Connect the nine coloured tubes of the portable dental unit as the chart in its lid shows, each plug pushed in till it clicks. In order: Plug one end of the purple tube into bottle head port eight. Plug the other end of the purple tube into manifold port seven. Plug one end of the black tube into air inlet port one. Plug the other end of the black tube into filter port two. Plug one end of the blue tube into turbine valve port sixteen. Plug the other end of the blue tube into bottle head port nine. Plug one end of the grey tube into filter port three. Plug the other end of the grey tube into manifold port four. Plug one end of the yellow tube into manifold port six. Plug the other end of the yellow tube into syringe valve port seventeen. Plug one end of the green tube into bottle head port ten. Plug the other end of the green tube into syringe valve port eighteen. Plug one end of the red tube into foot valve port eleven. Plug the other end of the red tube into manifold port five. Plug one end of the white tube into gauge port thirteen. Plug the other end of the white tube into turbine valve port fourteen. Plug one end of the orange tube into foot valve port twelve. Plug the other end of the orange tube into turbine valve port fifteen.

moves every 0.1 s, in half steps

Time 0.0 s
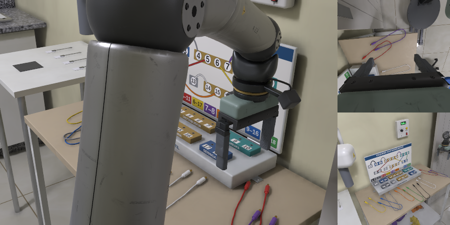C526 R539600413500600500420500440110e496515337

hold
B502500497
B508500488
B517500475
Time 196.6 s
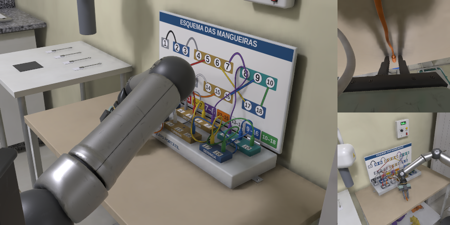C526 R448657512445582484527500404023e504572442

hold
R500500500500500500477
hold
hold
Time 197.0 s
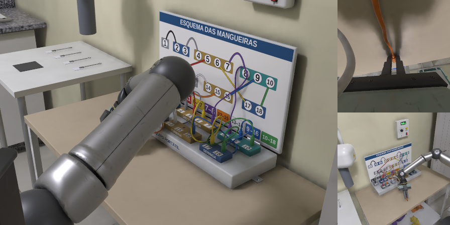C526 R448657512445582484527500404010e504572442

hold
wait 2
R500484500
R503466500
R506450501
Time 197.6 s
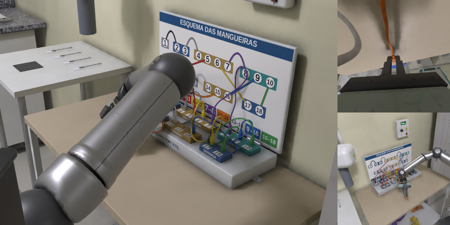C526 R448652512445582484527500404010e503570441

R510440503502500499500
R521428504505498486500
R535420506511498471500
R555418509519498453500
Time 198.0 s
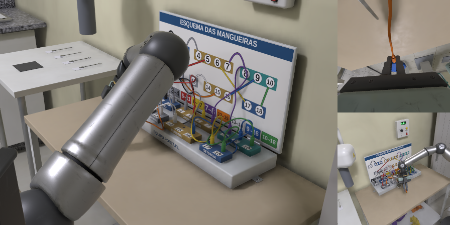C526 R453638513454588488528502404010e500558437

R577422511524498439500
R592432515526498432500
R603446516526496429500
R612460517525496428500e444444470
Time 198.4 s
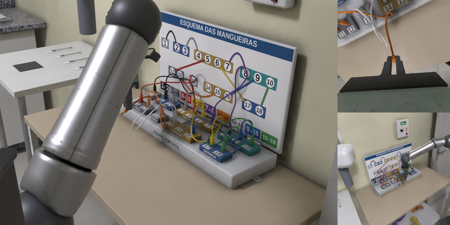C526 R473623516501600506532505405010e486539427

R616470519524498426500e450460481
R617482521524498426500e451474492
R616490519522498427500e455486504
R606504517520498431500e466502518
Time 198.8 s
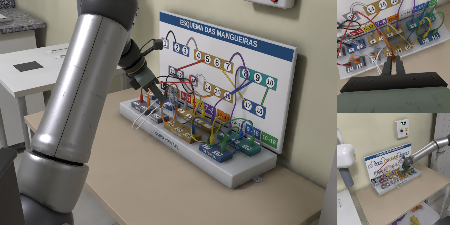C526 R501618521558578524536503407010e476532425

R592518515518498441500
R565538513511498459500
R542552508507498477500
R522554503504500489500
